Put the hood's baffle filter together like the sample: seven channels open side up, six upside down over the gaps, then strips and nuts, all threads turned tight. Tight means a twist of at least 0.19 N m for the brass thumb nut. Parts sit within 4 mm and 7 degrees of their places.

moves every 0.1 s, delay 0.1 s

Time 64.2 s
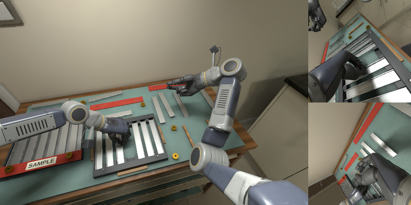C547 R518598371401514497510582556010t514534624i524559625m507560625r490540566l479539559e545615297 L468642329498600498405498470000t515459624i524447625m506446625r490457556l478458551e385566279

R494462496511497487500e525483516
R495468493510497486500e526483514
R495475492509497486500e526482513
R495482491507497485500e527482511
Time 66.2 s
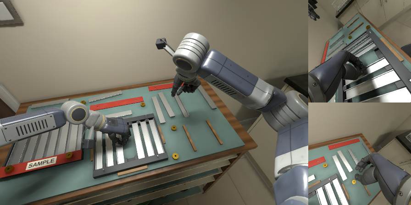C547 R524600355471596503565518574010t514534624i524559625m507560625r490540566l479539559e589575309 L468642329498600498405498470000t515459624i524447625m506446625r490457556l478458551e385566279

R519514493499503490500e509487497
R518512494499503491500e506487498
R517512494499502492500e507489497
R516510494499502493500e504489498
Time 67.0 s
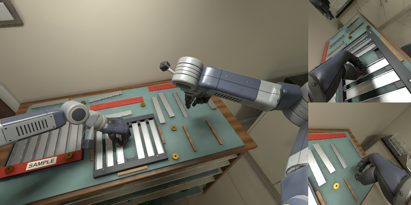C547 R539611351496600501573503568010t514534624i524559625m507560625r490540566l479539559e595565306 L468643329498600498405498470000t515459624i524447625m506446625r490457556l478458551e385566279

R506502497e502496499
R503502498500500499500
R502500499
hold
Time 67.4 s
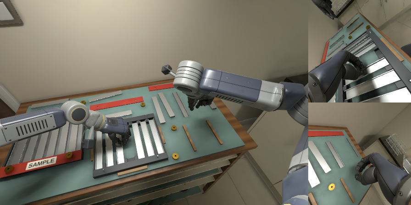C547 R542612350500600500574500568010t514534624i524559625m507560625r490540566l479539559e596563306 L468642329498600498405498470000t515459624i524447625m506446625r490457556l478458551e385566279

R500499499
hold
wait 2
R500500504500503500500e496496503 Lt501493498i499503499m500503499
R499502512500506500500e490490506 L500498499t500499500i500501500m500501500
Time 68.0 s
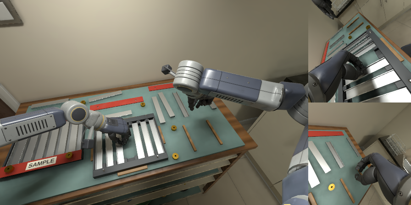C547 R542612350500600500574500568010t514534624i524559625m507560625r490540566l479539559e596563306 L468642329498600498405498470000t515459624i524447625m506446625r490457556l478458551e385566279

R498508524500510500500e482485511 L500494500t500501500i500499500m500499500
R497515535500514500500e473487515 L500489500t500502500i500497500m500497500
R497523543501517500500e466504518 L498483501500499500500t500503500i500496500m500496500
R496530547501519500500e459517519 L495478502500498500500t500507500i500493500m500493500r500501502l500501501
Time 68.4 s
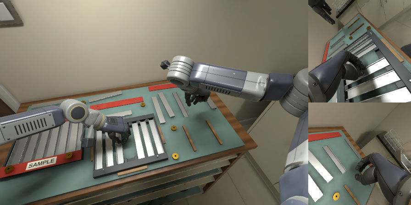C547 R541616360500600499583501556010t514534624i524559625m507560625r490540566l479539559e589558310 L468640329498600498405497470002t515461625i524445625m506444625r490457556l478458551e385565279

R497533545500519499500 L487480506500494500500t500515500i500486500m500486500r500502504l500502504
R497533540501517500500 L477486511500490500500t500521500i499483500m500481500r500504505l501502506
R498526530501513500500 L466492517500486500500t500522500i500479500m500480500r500501506l501500504e491494484
R499518519501508499500 L456497522500481500500i500485500r500500504l500500503e490495481
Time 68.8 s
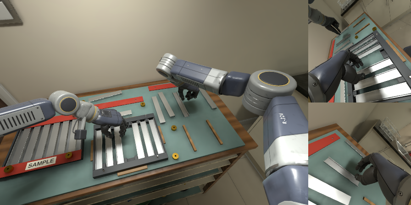C547 R540629380500600499595500531010t514534624i524559625m507560625r490540566l479539559e570566317 L462632332498600498408498461031t515476625i524431625m506429625r490459560l478460555e383560274

R500509509501504499500 L449499526501478500500r500499503l500500502e492497483
L447499527501477500500m500498500r500500502e494497486
R501500499 L447500528501477500500r500500502l501500501e496497490
L447500528500477500500
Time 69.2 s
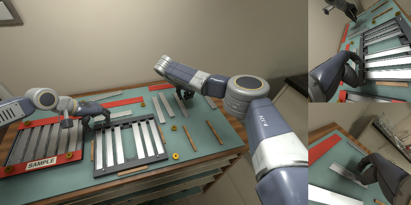C547 R540635386501600500597499523010t514534624i524559625m507560625r490540566l479539559e561570319 L441631343499600498424498435059t515490625i524416625m506416625r490459564l478460558e379558267

L447499528500477501500l500501501
L447499528501477501500l500501501e501498503
L447500528501477501500e503495507
L447500528501477501500
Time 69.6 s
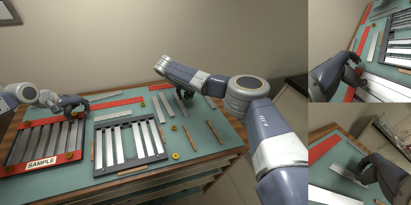C547 R540635386501600500597499523010t514534624i524559625m507560625r490540566l479539559e561570319 L417631357500600498452499413060t515491625i524416625m506416625r490459565l478461559e378558265

L447499528501477501500
L448499528501477501500e508501518
L448499527500477501500e511501523
L448498528501477501500e513506525
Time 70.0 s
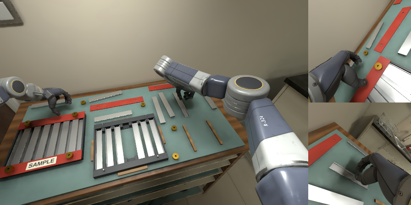C547 R540635386501600500597499523010t514534624i524559625m507560625r490540566l479539559e561570319 L393632370500600499485499401060t515491625i524416625m506416625r490459566l478461559e381558270

L453500525501479501500e515509526
L461502521501482501500
L472505516501487501500
L483508510500492501500
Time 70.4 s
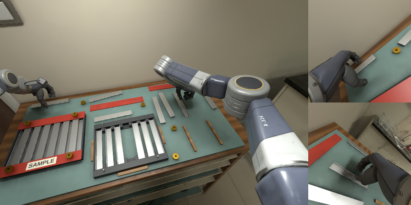C547 R540635386501600500597499523010t514534624i524559625m507560625r490540566l479539559e562570319 L372632381500600500517499401060t515491625i524416625m506416625r490459566l478461559e386561280

L492507504500496501500
hold
hold
L502499499500500500500
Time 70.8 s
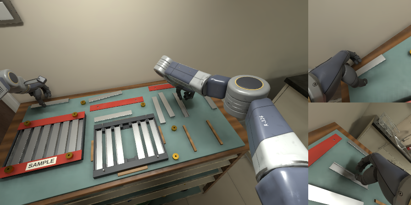C547 R540635386501600500597499523010t514534624i524559625m507560625r490540566l479539559e562570318 L367635384500600500525500403060t515491625i524416625m506416625r490459566l478461559e390565284

L502499499
hold
hold
hold
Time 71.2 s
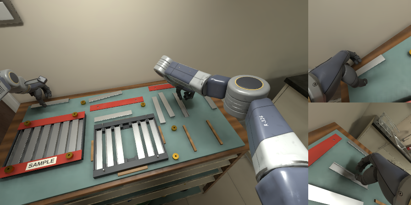C547 R540635386501600500597499523010t514534624i524559625m507560625r490540566l479539559e562570318 L367635384500600499525499403060t515491625i524416625m506416625r490459566l478461559e390565284

L502498498
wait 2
R501500499
R501505499500500501500
R501510499
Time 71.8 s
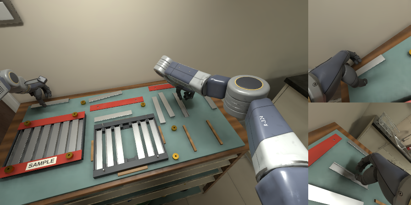C547 R540635386501600500597499523010t514534624i524559625m507560625r490540566l479539559e561570319 L367635384500600500525499403060t515491625i524416625m506416625r490459566l478461559e390565284

R502513499
R501513499
R501511499
R501509498
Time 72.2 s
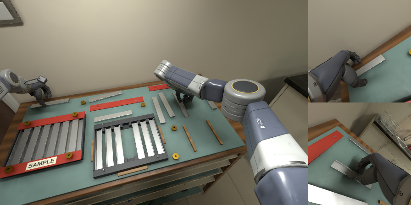C547 R540641386500600500597500523010t514534624i524559625m507560625r490540566l479539559e561573318 L367635384500600499525499403060t515491625i524416625m506416625r490459566l478461559e390565284

R501506498
R501503499
R501501499
Rt501500500
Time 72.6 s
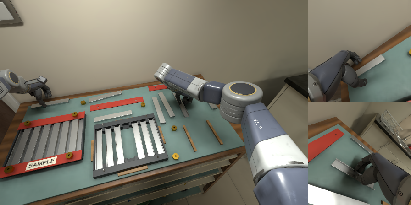C547 R540643386500600500597500523010t514534624i524559625m507560625r490540566l479539559e560575318 L367635384500600500525499403060t515491625i524416625m506416625r490459566l478461559e390565284

L501498499
hold
Rt501503500i500497500m500495500
Rt501504500i500496500
Ri500496500m500494499
Rt500504500i500495500m500497500
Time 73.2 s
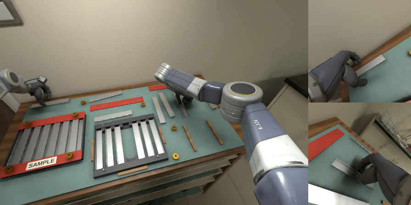C547 R540643386500600500597500523004t515537624i524556625m507556626r490540566l479539559e560575318 L367635384500600500525499403060t515491625i524416625m506416625r490459566l478461559e390565285

Rt500504500i500495500m499500500
Rt500504500i499500500
Ri499500499m500498499
Rt500504499i499496499m500496499r500500499
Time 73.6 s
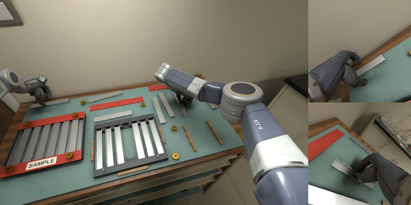C547 R540643386500600500597500523000t515540625i524555626m506555626r490540566l479539559e560575318 L367635384500600500525500403060t515491625i524416625m506416625r490459566l478461559e390565285

Rt501507497i499492498m500494498r500500497l501501498
Rt501510496i498491497m499493497
Ri498493497r500500497l501500497
Rm500495497r500500497l500500498
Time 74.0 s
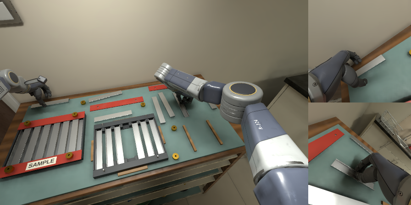C547 R540643386500600500597500523000t515540624i524553626m506553625r490540564l479540558e560575318 L367635384500600499525499403060t515491625i524416625m506416625r490459566l478461559e390565284

Rr500500497l500500498
Rr500500497l500500498
hold
R501496498r500501497l501501498
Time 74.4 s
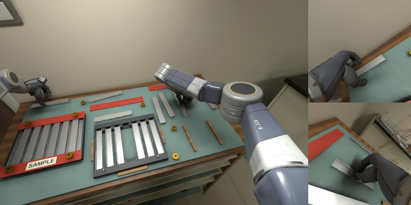C547 R540643386500600500597500523000t515540624i524553625m507553625r490540560l479539555e560575318 L367635384500600500525499403060t515491625i524416625m506416625r490459566l478461559e390565284

R501489498
R500479498500498500500i499494498r500501498l500501498
R498473496500495500500e508483501
R494475492500490500500r499501498l500501499
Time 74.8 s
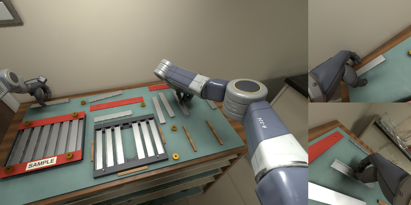C547 R539638385500600500597500526000t515540624i524553625m507553625r490541558l479541552e562572318 L367635384500600499525499403060t515491625i524416625m506416625r490459566l478461559e390565284

R489481488500483500500
R483489483500475500500
R479496479500469500500
R476499477500466500500e523493494
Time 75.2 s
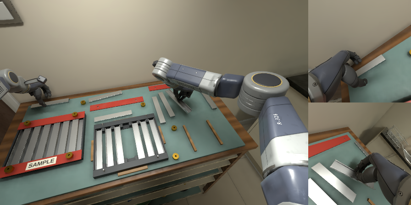C547 R533631380500600500584500554000t515540624i524552625m507553625r490542556l479541552e570566317 L367635384500600499525499403060t515491625i524416625m506416625r490459566l478461559e390565284

R475500476500465501500e521492494
R475500476500465501500e519494494
R474499476500465500500e517496494
R474499476500464500500e514497494
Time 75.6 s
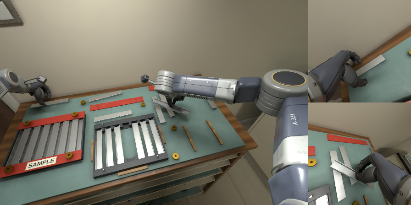C547 R521630370500600500545500589000t515540624i524552625m507553625r490542556l479542552e579563315 L367634384500600499525499403060t515491625i524416625m506416625r490459566l478461559e390564284

R474499476499464500500e515497494
R475500476499465501500e514499494
R475500476500465501500e512500495
R475499477500464500500e510499496
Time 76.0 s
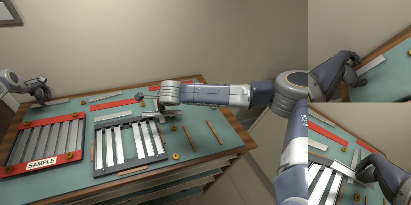C547 R509631360500600500492500600000t515540624i524552625m507553625r490542556l479542552e585562312 L367635384500600499525499403060t515491625i524416625m506416625r490459566l478461559e390565285

R475499477500464500500e507498497
R475499476500465501500e503497498 Le502502503
R475500476500465501500e500497500 Le502502502
R475499476500464500500e496498502 Le502501502
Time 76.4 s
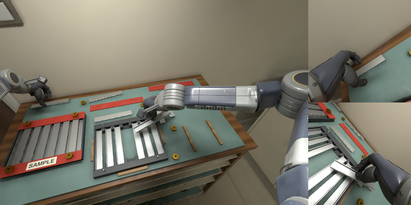C547 R498631350500600500442500581000t515540624i524552625m507553625r490542556l479542552e588561311 L367635384500600499525499403060t515491625i524416625m506416625r490459566l478461559e390565285

R475499476500464500500e492500504 Le502501501
R475500476500464500500
R474499477500464501500t502511496i498495498r500501499l500500499
R474499476500464501500
